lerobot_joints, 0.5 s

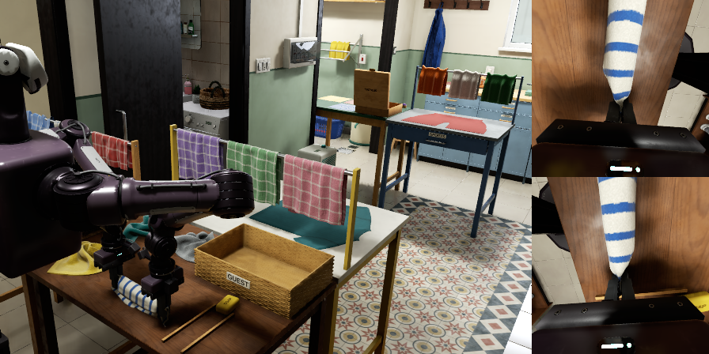R joints 94 46 -127 128 -60 -18 77, 308 -177 36, 1 0 -100, 100 0 1, 4. L joints 87 17 -116 116 -67 -14 98, 309 37 36, 0 0 -100, -100 -1 0, 4. Torso joints 752. Base. Camera -409 -1050 839, 75 56 -34, 61 -79 3
{"right_j1.pos": 94.3, "right_j2.pos": 45.7, "right_j3.pos": -126.9, "right_j4.pos": 128.2, "right_j5.pos": -60.3, "right_j6.pos": -18.2, "right_j7.pos": 76.6, "right_grip.pos": 4, "left_j1.pos": 87.5, "left_j2.pos": 16.9, "left_j3.pos": -115.5, "left_j4.pos": 116.3, "left_j5.pos": -67.2, "left_j6.pos": -13.7, "left_j7.pos": 97.6, "left_grip.pos": 3, "t1.pos": 752.1, "forward.pos": 0.0, "left.pos": 0.0, "turn_left.pos": 0.0}

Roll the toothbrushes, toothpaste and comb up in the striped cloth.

{"right_j1.pos": 89.6, "right_j2.pos": 47.4, "right_j3.pos": -125.2, "right_j4.pos": 129.9, "right_j5.pos": -61.4, "right_j6.pos": -22.5, "right_j7.pos": 76.7, "right_grip.pos": 1, "left_j1.pos": 85.6, "left_j2.pos": 15.8, "left_j3.pos": -116.6, "left_j4.pos": 117.8, "left_j5.pos": -66.9, "left_j6.pos": -16.6, "left_j7.pos": 100.0, "left_grip.pos": 2, "t1.pos": 752.0, "forward.pos": -0.1, "left.pos": 0.0, "turn_left.pos": 0.0}
